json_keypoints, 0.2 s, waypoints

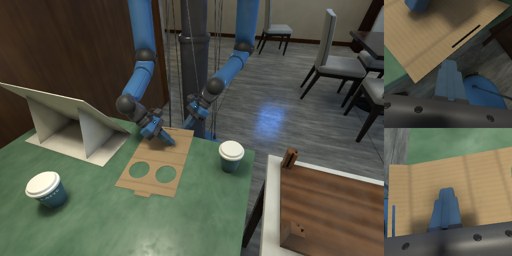R 460 -73 20, 11 67 -74, 99 -15 1, 0. L 355 -21 11, 34 -57 -75, -85 -52 0, 0. Base. Camera 997 55 557, -76 -5 -65, -6 100 -2
{"right": {"points": [447.0, -152.9, 108.3, 449.8, -71.2, 19.8, 469.6, -74.2, 20.0]}, "left": {"points": [313.6, 47.3, 101.2, 346.3, -25.8, 11.3, 363.4, -15.4, 11.3]}, "base": [0.0, 0.0, 0.000]}

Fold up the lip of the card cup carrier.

{"right": {"points": [446.3, -152.2, 103.2, 448.1, -71.2, 14.1, 468.2, -74.1, 14.1]}, "left": {"points": [331.4, 43.9, 113.3, 365.1, -29.6, 24.0, 382.1, -19.1, 24.1]}, "base": [0.1, 0.0, 0.000]}
